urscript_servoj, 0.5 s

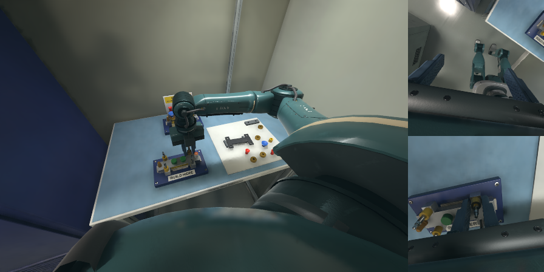R joints 70 49 -78 115 -103 93 -99, 404 -186 53, 0 0 -100, -29 -96 0, 22. L joints 148 55 -109 121 -48 100 -116, 300 217 337, 0 0 -100, 0 -100 0, 110. Torso joints 451. Base. Head -34 46. Camera 96 -46 477, 58 -40 -71, -57 -82 0
servoj([1.2271, 0.8491, -1.3627, 2.0068, -1.7961, 1.6172, -1.7192]) # right
rq_move(204) # right
servoj([2.5833, 0.9673, -1.9053, 2.1130, -0.8336, 1.7384, -2.0278]) # left
rq_move(0) # left
set_torso([0.451])
set_base([0.000, 0.000, 0.0000])
set_head([-0.6007, 0.7949])

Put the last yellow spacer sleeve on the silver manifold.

servoj([1.2560, 0.8506, -1.3419, 2.0175, -1.7607, 1.6495, -1.7124]) # right
rq_move(200) # right
set_head([-0.5987, 0.7937])
